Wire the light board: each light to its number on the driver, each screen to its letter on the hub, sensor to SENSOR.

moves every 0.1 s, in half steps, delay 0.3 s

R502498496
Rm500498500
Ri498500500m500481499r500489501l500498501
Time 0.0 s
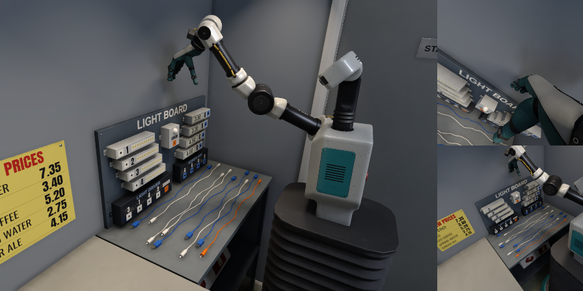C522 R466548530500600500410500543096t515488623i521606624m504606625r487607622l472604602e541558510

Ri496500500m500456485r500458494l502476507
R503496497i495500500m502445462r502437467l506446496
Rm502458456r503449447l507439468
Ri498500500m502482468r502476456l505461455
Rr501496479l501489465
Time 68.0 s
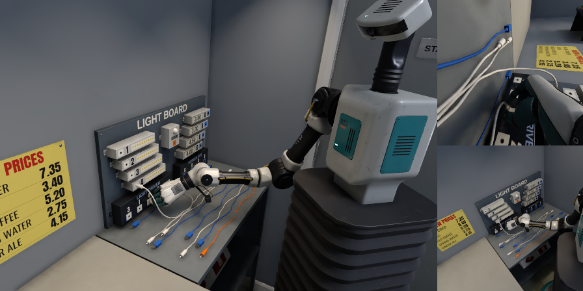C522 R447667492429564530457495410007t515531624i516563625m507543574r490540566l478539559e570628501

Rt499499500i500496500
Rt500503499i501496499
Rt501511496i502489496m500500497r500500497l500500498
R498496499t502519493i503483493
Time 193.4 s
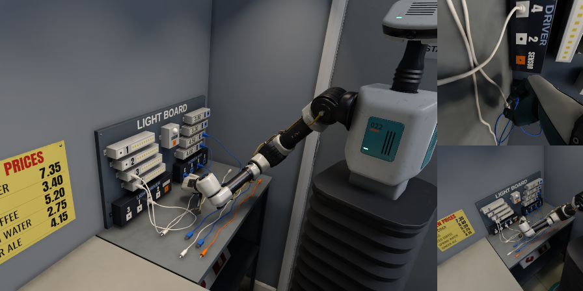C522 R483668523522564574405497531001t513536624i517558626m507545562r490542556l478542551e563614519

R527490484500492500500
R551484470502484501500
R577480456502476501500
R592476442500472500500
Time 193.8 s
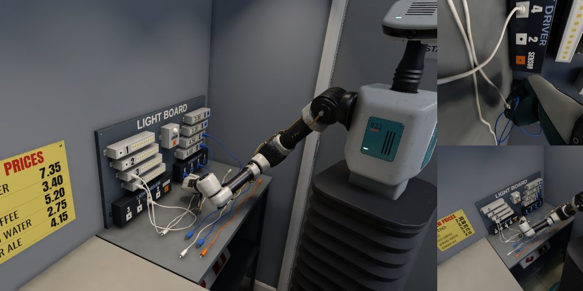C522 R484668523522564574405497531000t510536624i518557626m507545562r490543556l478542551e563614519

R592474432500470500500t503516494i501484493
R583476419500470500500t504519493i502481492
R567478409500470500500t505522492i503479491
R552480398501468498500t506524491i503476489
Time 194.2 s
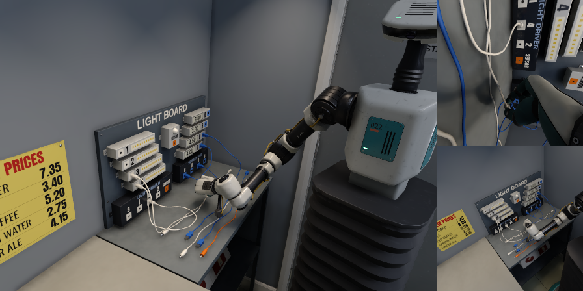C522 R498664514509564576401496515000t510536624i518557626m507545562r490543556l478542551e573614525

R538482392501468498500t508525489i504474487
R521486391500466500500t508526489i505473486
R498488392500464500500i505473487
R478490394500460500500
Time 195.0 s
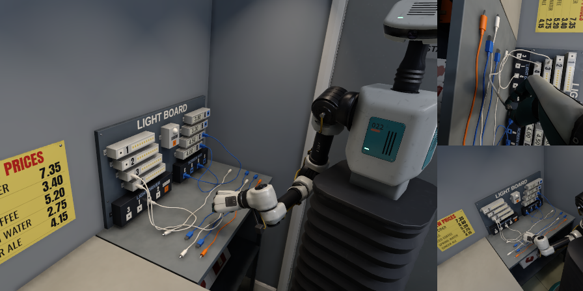C522 R508658475474563573405496469000t504538622i517555625m507545562r490543556l478542551e601629502

R410500438500456500500
R401502451500456500500t516525490i504477488
R390506471500458500500
R383510491503464499500
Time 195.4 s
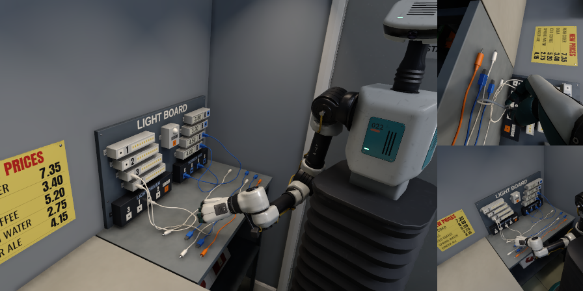C522 R493658459455564563417497444000t503538622i517554625m507545562r490543556l478542551e595632495

R373512509503468497500
R367512523503470497500
R367514532503470499500t517525490
R375518538500470500500
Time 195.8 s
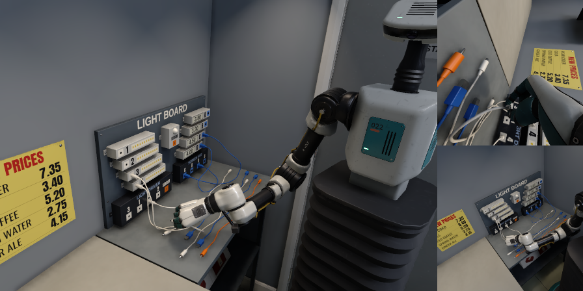C522 R471659454441563550435498424000t504538622i517554625m507545562r490543556l478542551e578629499

R395520538500476500500
R420518536498484499500
R448510527
R470502517t517526489i504478489
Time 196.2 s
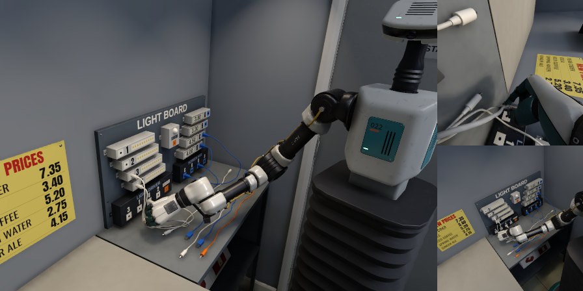C522 R446663460432563538451500413000t504537623i517554625m507545562r490543556l478542551e559622502

R487496509t517526490
Rt517518494i502486494
R502496501t516512497i501491497
Rt509513497i502488496
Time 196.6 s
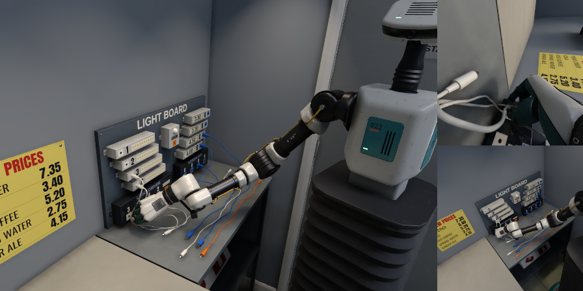C522 R436666465431563534455500410000t505537623i517554625m507545562r490543556l478542551e551618500

hold
Ri502485495
hold
hold
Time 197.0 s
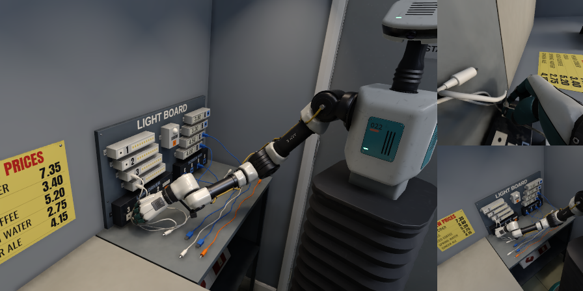C522 R436666465431563534455500411001t516535625i517558626m507545562r490543556l478542551e551618500

R498496499500498500500
R496496500500496500500
R492496503
R491498505
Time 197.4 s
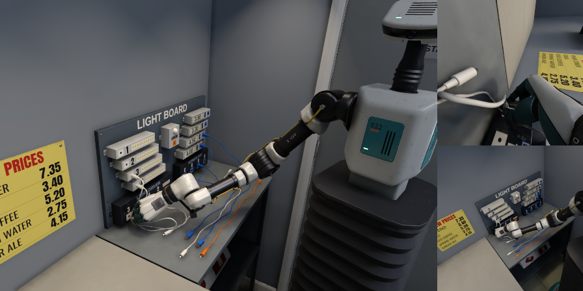C522 R436666465431563534455500411001t514535625i516557626m507545562r490543556l478542551e551618500

R491496505
R492496503
R492494503t502517495i503484494
R491496505t502519493i503481492
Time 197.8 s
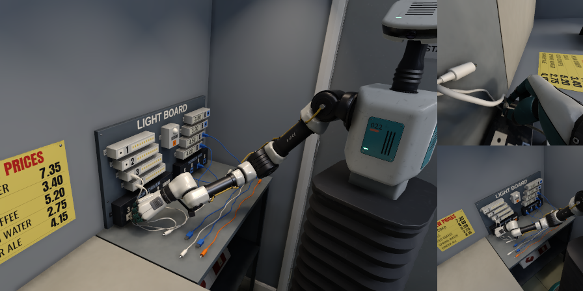C522 R434666466430564533457500410001t514535625i516557626m507545562r490543556l478542551e550618499

Rt502522492i504479491
Rt502524491i505477490
Rt502527489i505474488
Rt502529487i505472486
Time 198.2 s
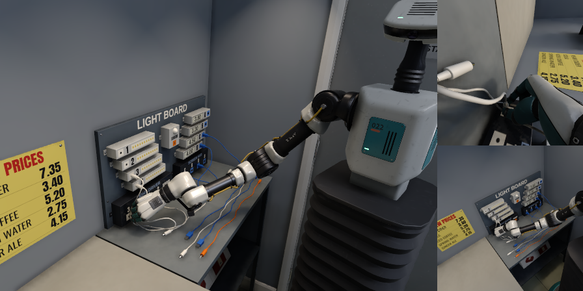C522 R433665466430564533457500410000t516535625i516556626m507545562r490543556l478542551e549617499

hold
R497498503i505472486
R503498499
R509498495
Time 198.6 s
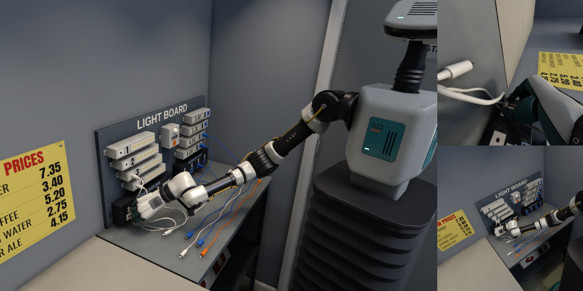C522 R433665466430564533457499410000t516536625i517556626m507545562r490543556l478542551e549617499

R514498493
R515496491t503525490i504475489
Rt503517494i503483493
Rt502514496i502486495
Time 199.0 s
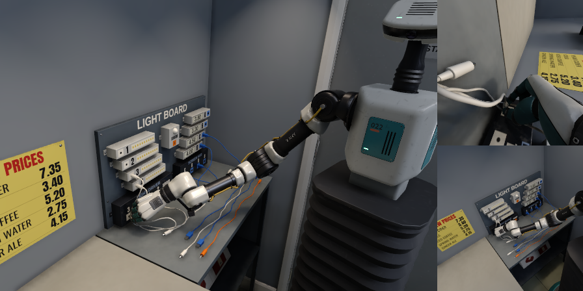C522 R434666466430564533457500410000t515536625i516556626m507545562r490543556l478542551e549617499

hold
hold
R498498499498506499500i502485495
R494498499498510499500
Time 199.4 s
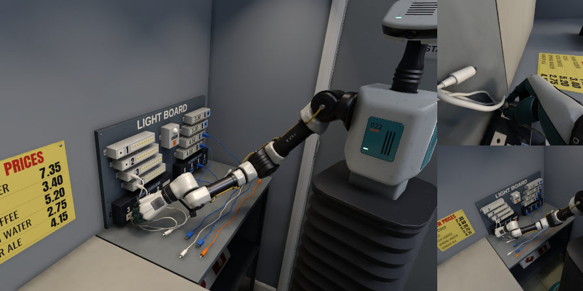C522 R435665465430563533457500410000t514535625i517557626m507545562r490543556l478542551e550618500

R493498501
R492496503500504500500
R491494505
R491494505t503516495i502484494
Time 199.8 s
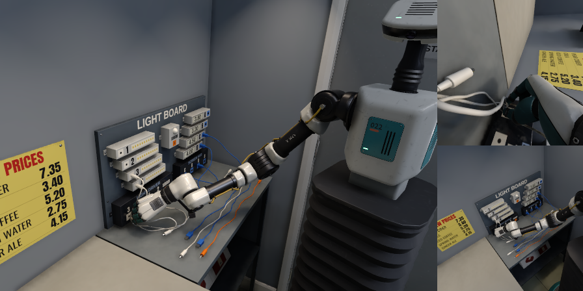C522 R434666465432564535453499412000t513535625i517556626m507545562r490543556l478542551e550618499

R493496506t503518494i502483493
R490498507t503520493i502481492
Rt503523492i503478491
Rt503526490i504476489
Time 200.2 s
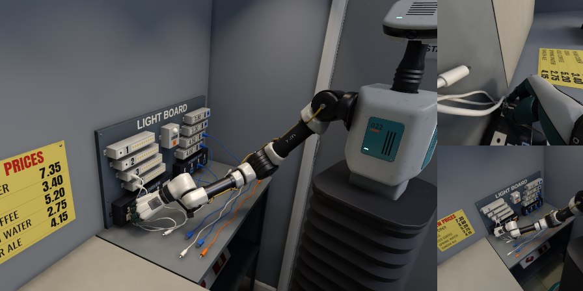C522 R433665465432564536452499412000t514535625i518556626m507545562r490543556l478542551e549618497

Rt503528488i505474488
Rt503525488i504478488
Ri505478488
hold
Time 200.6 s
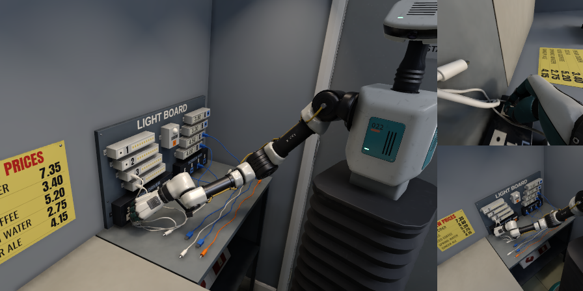C522 R432666467432564536452499412000t515541624i517550624m507545562r490543556l478542551e548617497

Ri504477488
hold
hold
hold
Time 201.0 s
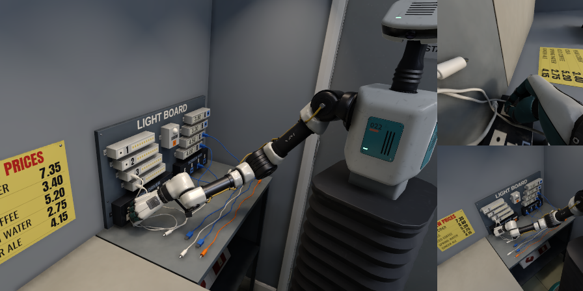C522 R432666467432564536452499412000t514542623i517550624m507545562r490543556l478542551e548617497

hold
R517490492t504522490i504478489m500500501r499500500
R533484486t503512495i502489494m500499504r499499502l501499502
R549480478t502495500i499506500m500499508r500499505l501499503
R560476474t501486501i498515501m500501508r500497509l500499505
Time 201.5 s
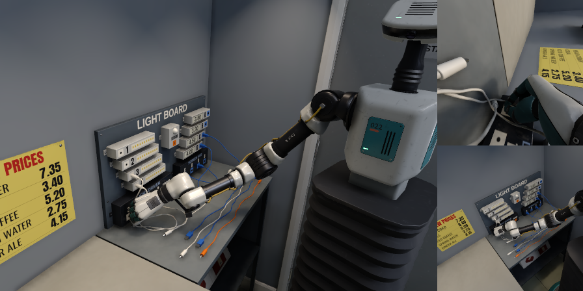C522 R432666467432564536452499412000t514542623i517550625m507545562r490543556l478542551e548617497

R566474470i498515501m500499508l500499504
R566474470t500490501m500500502
R554480474m500500502r500500502l500500502
R539484480m500500501l500500502
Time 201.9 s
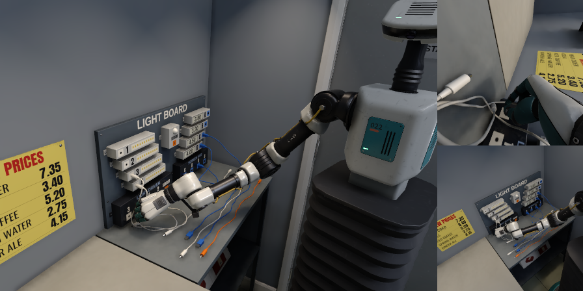C522 R439663463432564536452499412000t515538623i517556625m507544569r490542561l479541554e553619502

R522490490t500499500r500500501
R509494495
Rl501500501
R501498498
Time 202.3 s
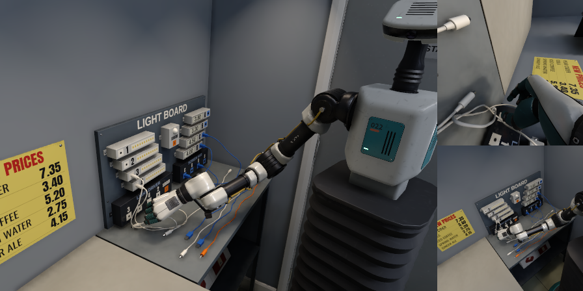C522 R450659458432564536452499412012t515528624i515566625m507544573r490540565l478540557e559620505

Rl501499501
hold
Rt500503500i500496500
R500498500500494500500t500507499i500494499r500500499
R499502502500488500500t500503500i500497500r501500500
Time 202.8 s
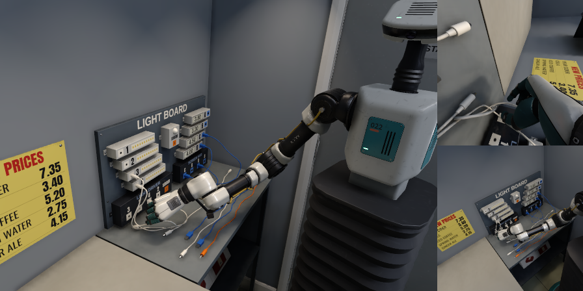C522 R451659457432564536452499412013t515527624i515566625m507544574r490540566l479540559e560620506

R498504505501480498500t501508498i501492498m500500499r500500499
R497506507499476497500t500498500i500501500m499500500r500500501
R497506507499474497500t500498501
R497506507499472497500i499504501m500500501
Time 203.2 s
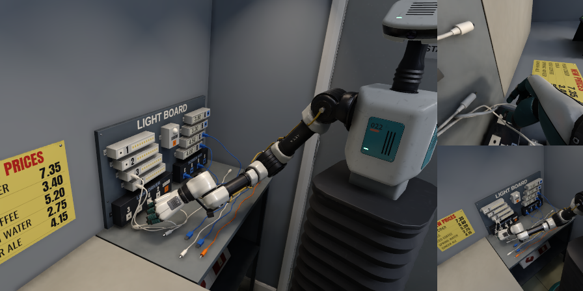C522 R451659458431564532457499410006t515532624i516562625m507544574r490540566l479539559e559620507

R495506506501472498500
R495508506501472498500
R492512507499478497500
R490512507499484497500
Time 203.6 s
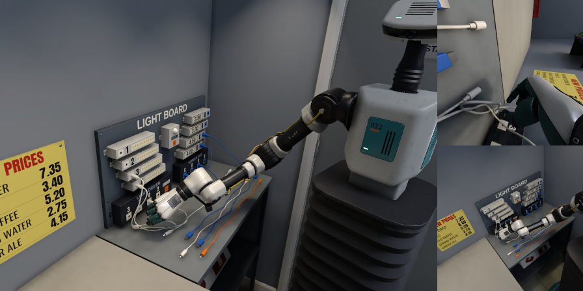C522 R450661459427566519474500403007t515531625i516562625m506544574r490540567l479539559e557615513

R489514504501490498500
R488514501
R492512499
R495508498
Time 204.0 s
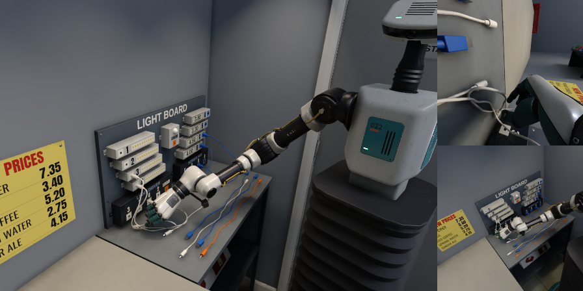C522 R448664460426567509487500401008t515531625i515563625m506544574r490540567l479539559e553611516

R498502499
hold
hold
hold
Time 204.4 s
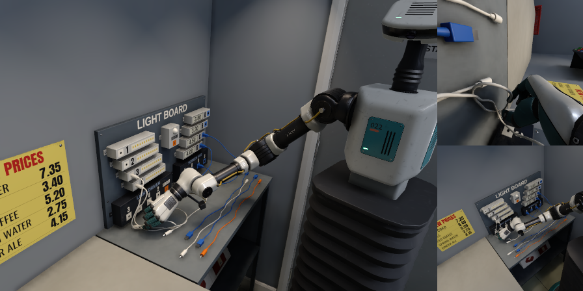C522 R446667460426567508489500401008t515531625i515563625m506544574r490540567l479539559e552612514

Rt500507500i501496501
hold
R503494499t500507500i501495500
Rt500506499i501493499
Rt500506500i500493500
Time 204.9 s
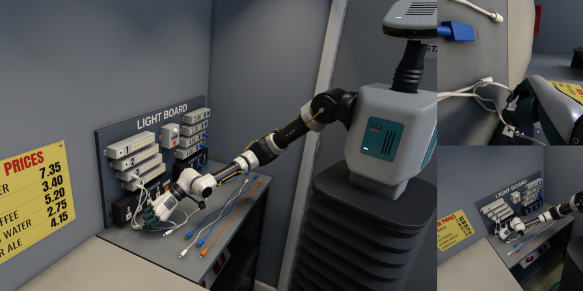C522 R446667460426567508489500401004t515534625i516561626m506544574r490540567l479539559e552612514

Rt500505500
Rt500506500i501494499
Rt500508499i501493498
Rt500506498i501494498r500500499
